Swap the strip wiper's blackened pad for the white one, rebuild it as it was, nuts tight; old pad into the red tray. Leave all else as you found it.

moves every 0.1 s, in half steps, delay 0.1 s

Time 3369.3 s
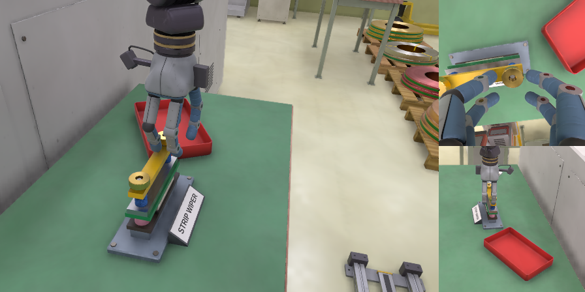C533 R487576374499600500550500587040t519472647i518528647m482528647r482472646e540455322

R486500487500616498500
R485502490500616500500
R485500494500616500500
R483500496498616500500
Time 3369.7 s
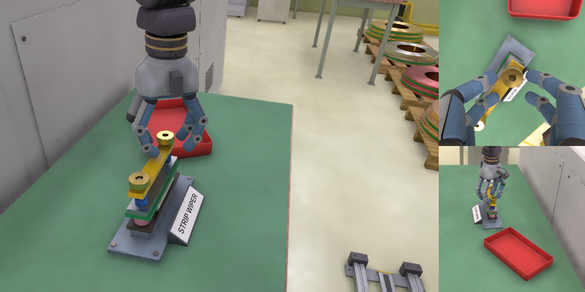C533 R484576371500600500597500523040t519472647i518528647m482528647r482472646e539455321

R482500500498616500500
R482500504498616500500
R486500504500592500500
R492500503500548500500
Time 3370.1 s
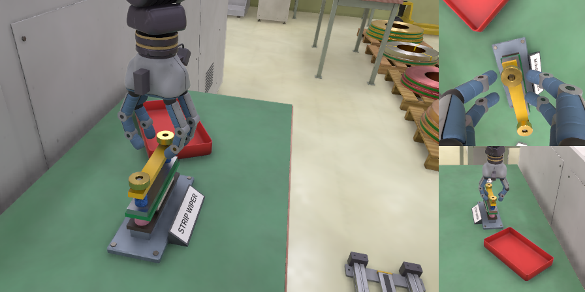C533 R481576372500600500586500450040t519472647i518528647m482528647r482472646e537456321

hold
hold
hold
Rt500504500i500496500m500497500r500503500
Rt500506500i500495500m500495500r500505500
